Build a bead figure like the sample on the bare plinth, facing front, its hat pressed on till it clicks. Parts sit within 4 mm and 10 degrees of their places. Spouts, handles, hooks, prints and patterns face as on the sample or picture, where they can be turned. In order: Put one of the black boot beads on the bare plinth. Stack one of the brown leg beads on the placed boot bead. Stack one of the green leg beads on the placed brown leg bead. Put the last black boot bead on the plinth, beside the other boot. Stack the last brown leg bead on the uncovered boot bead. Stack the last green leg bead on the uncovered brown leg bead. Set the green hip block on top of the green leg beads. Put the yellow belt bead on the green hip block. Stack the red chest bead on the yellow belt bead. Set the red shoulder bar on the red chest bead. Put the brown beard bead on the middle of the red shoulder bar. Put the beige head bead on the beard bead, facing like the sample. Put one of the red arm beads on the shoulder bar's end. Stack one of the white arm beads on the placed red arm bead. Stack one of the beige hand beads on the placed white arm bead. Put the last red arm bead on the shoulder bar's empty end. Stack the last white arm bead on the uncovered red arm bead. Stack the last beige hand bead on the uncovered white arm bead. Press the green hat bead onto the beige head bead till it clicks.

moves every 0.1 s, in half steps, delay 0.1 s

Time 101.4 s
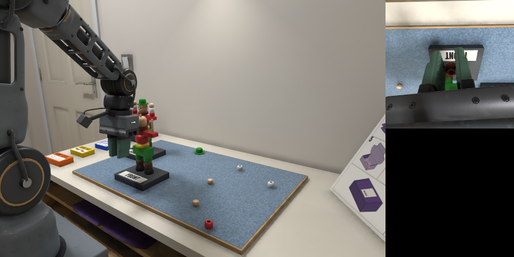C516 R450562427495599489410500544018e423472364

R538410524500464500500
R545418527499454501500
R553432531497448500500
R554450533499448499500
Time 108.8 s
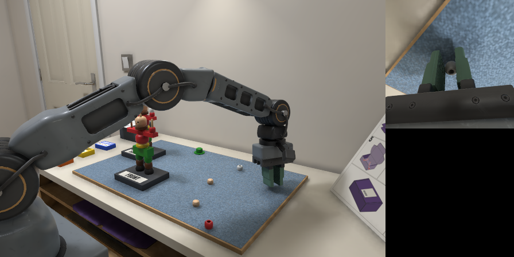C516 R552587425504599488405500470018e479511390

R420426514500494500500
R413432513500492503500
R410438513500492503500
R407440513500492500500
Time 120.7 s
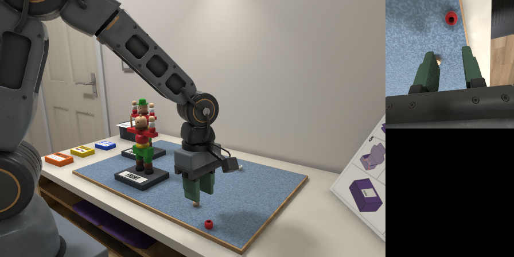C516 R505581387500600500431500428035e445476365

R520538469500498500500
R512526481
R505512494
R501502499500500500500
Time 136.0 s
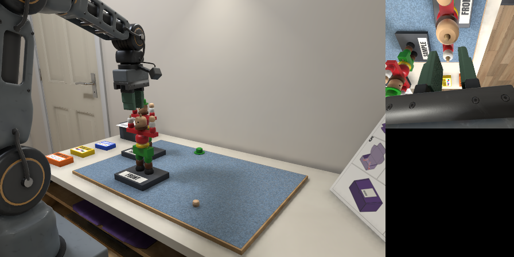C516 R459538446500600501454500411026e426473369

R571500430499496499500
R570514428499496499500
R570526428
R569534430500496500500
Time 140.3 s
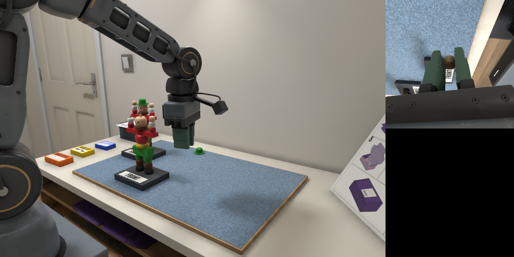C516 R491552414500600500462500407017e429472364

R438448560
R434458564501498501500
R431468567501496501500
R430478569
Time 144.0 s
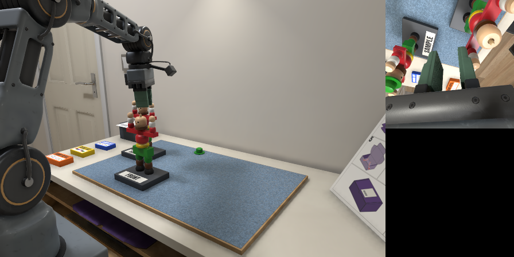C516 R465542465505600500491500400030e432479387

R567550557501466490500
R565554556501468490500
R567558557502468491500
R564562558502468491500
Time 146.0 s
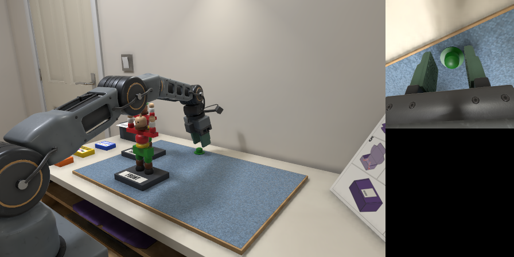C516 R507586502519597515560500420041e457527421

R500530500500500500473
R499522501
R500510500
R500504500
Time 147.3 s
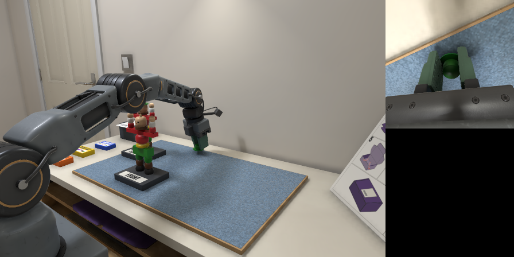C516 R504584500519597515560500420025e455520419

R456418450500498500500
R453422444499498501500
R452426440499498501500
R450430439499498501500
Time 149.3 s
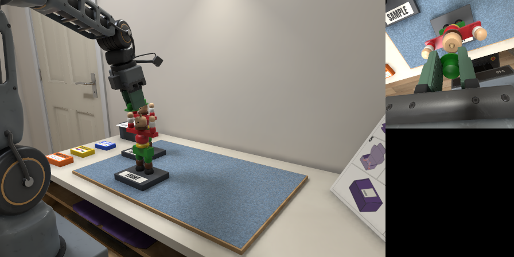C516 R458538446518597516567500426025e421472360

R512506508
R522510514
R523512516
R519510512501500499500
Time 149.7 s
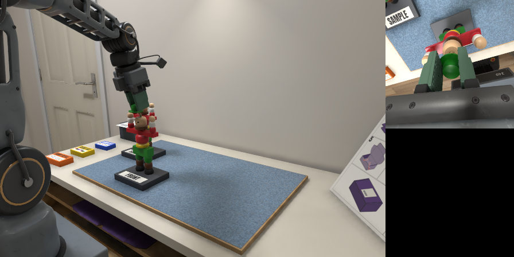C516 R462539448518597516567500426025e423472364

R512510508
R504508504
R500508500
R500510500
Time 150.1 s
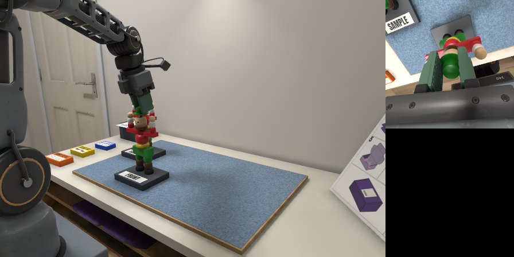C516 R463541449518597517567500426025e423472365

R500512500
R500510500
R500510500
R501516501
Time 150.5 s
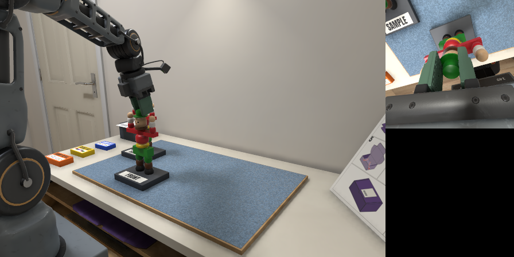C516 R463543449518597517567500426025e424472366

R501522501
R501526501
R501528501
R503532503
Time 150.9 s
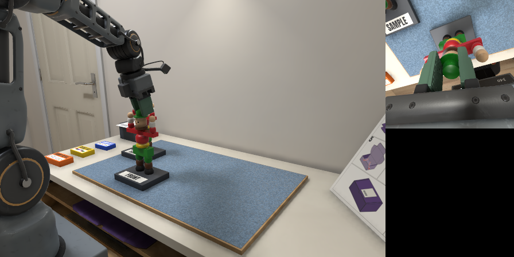C516 R464543449518597517567501426025e424472366

hold
R501530501
R501522501
R500514500
R500502500
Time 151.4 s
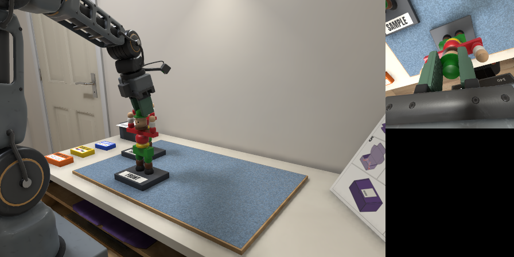C516 R464543449518597517567500426025e424472366

R499492499
hold
R500494500
hold
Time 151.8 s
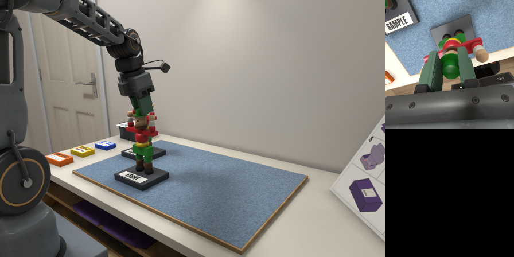C516 R463542449518597517567500426025e423472365

R500498500
hold
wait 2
R500504500
R500508500
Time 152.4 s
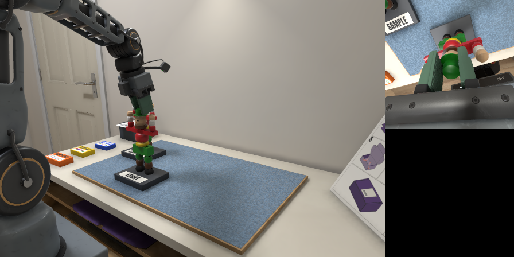C516 R463542449518597517567500426025e423472365

hold
R500502500500500500510
hold
hold
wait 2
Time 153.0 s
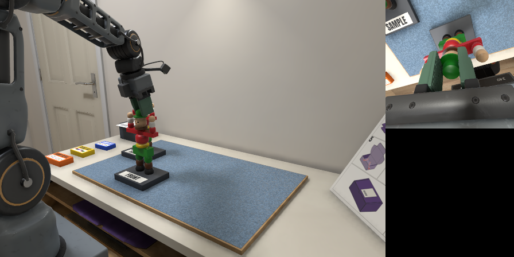C516 R463543449518597517567500426026e423472366

hold
hold
hold
R500488500
R500472500500500500515
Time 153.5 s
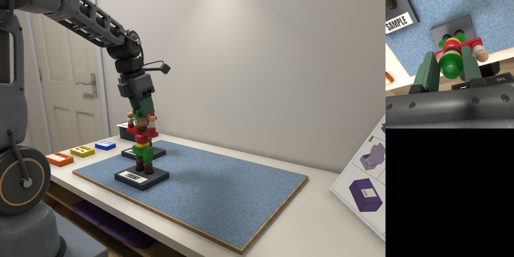C516 R463543449518597517567500426035e423472365

R500452494
R495438485
R483432463
R471440439
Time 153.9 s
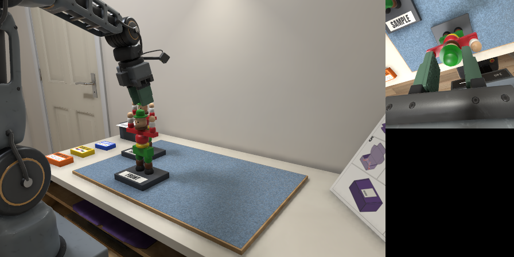C516 R462532447518597517567500426040e421472359

R466452424
R466466418
R469482429
R477492447
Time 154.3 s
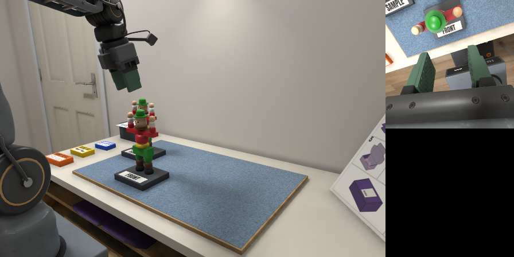C516 R455522430519597517567500426050e414473342

R487498472
hold
hold
hold
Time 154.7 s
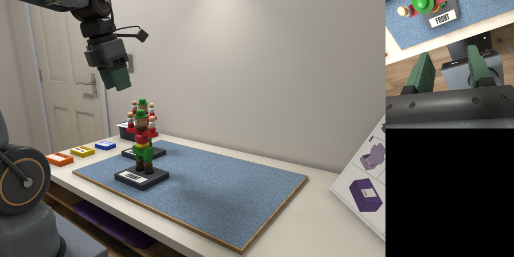C516 R453522425518597517567500426050e412474338

hold
hold
hold
hold
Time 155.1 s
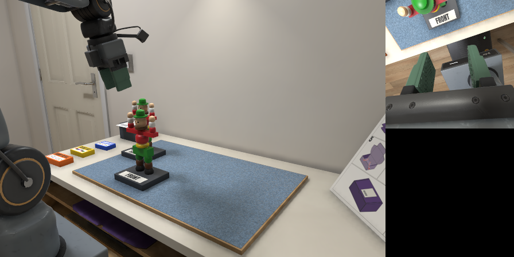C516 R453522425518597517567500426050e412474338

hold
hold
hold
hold
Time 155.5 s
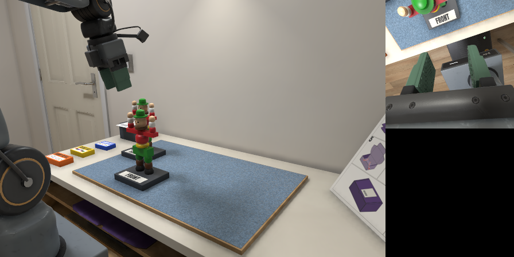C516 R453522425518597517567500426050e412474338

done
